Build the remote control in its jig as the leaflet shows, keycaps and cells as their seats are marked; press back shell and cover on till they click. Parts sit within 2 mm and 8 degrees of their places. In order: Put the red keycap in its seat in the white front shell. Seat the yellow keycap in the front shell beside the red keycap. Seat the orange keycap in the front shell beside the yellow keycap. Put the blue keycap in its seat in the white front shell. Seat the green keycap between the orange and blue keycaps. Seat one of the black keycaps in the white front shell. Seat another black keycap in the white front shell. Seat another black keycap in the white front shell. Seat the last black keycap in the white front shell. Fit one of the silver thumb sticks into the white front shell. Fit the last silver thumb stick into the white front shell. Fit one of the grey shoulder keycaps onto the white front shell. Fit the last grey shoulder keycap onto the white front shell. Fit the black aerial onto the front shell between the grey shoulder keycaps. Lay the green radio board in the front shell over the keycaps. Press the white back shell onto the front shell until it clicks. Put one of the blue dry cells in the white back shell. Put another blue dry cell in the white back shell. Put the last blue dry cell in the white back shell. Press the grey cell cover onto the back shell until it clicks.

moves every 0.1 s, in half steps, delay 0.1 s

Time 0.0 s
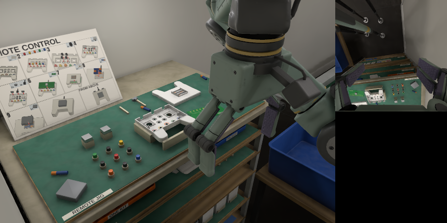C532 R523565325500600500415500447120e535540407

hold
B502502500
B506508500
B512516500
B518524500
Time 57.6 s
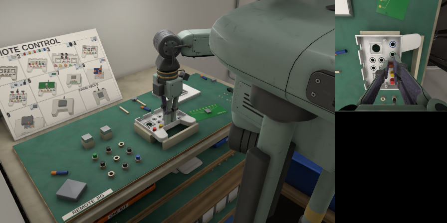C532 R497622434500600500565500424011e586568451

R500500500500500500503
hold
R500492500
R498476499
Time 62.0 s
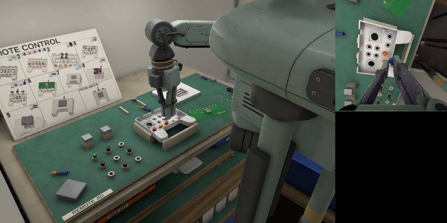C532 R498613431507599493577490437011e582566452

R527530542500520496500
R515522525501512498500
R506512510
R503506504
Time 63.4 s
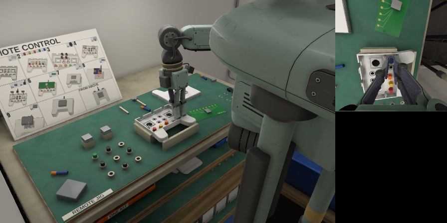C532 R505621441509599489565486425011e590565448

R500508500
hold
hold
hold
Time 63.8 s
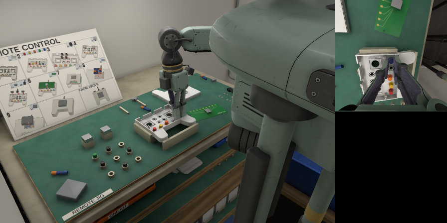C532 R505622441509599489565486425011e590566448

R500500500500500500503
hold
R500494500
R500480500
R483472490502496501506
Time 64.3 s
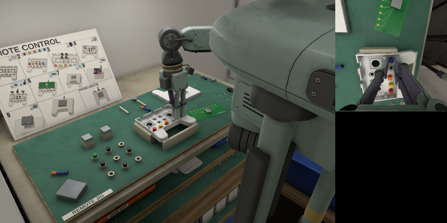C532 R505621441509599489565486425014e590565448

R453476468503490504500
R430486453503484504500
R417492442503480504500e410484530
R414496439503480504500
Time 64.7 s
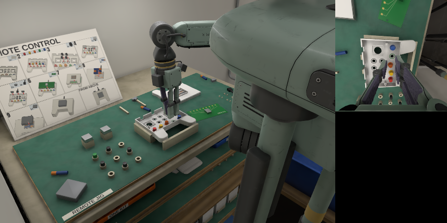C532 R497617435508599491570488430020e582561450

R414500439505480504500
R415504441505480504500
R413508440502478505500e397494510
R415512441502480505500e399502507
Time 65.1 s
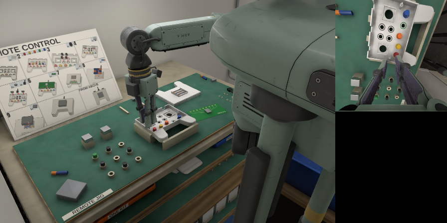C532 R478616422507600496580492441020e559557454

R414516439503480508500
R415514441503480508500e396516499
R415514441502480505500e391538501
R421514447502482505500e401532493
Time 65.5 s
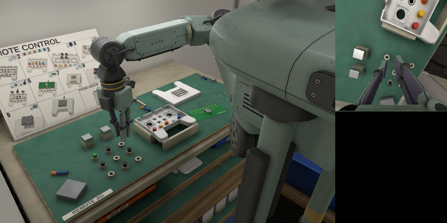C532 R460619409504600499589496454020e537558455

R430514451502484505500
R448508464502488505500
R463506475500490504500
R479504488
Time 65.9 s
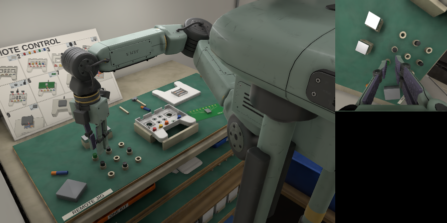C532 R446622399501600500593499464020e518562451

hold
R498500499
hold
R500500500
hold
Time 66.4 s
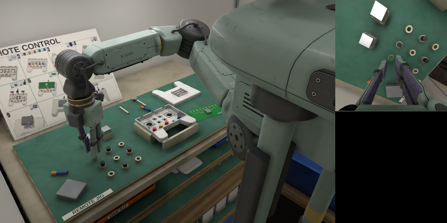C532 R443622397500600500594500466020e516562451

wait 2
R500506500
R501512498502498501500
R501518498
R500518500500500500500
